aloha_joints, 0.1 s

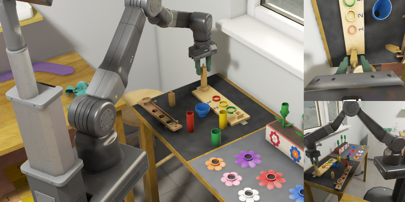R joints 1 62 54 0 64 -61, 717 -77 854, 0 0 -100, -86 51 0, 39. Torso joints 454. Base. Camera -939 -897 1966, 69 46 -56, 50 -86 -9
[0.018, 1.076, 0.949, -0.003, 1.115, -1.058, 0.35, 0.454, 0.000, 0.000, 0.000]

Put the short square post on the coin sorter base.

[0.017, 1.018, 0.933, -0.003, 1.189, -1.062, 0.35, 0.454, 0.000, 0.000, 0.000]
